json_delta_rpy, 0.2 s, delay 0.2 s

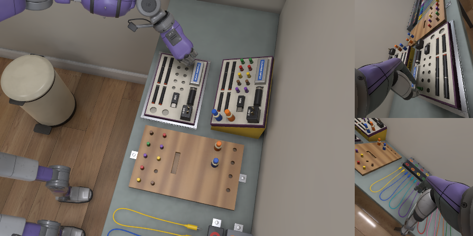R 362 -192 129, -10 0 -99, 99 0 -10, 96, tips 15 -12 123, 21 106 124, 4 106 125, -13 107 122. L 551 439 34, 36 18 -91, -53 85 -4, 7, tips 15 -30 125, 15 -62 126, 6 -43 70, -10 -40 63. Base. Camera 572 -119 914, -4 37 -93, 100 7 -2

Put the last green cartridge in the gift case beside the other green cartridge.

{"left": {"position": {"x": -15.7, "y": -44.2, "z": 2.7}, "rotation": {"roll": 0.7, "pitch": 0.0, "yaw": 1.4}, "grip": 0.07, "middle": {"middle_x": 0.0, "middle_y": -0.9, "middle_z": 1.3}}}
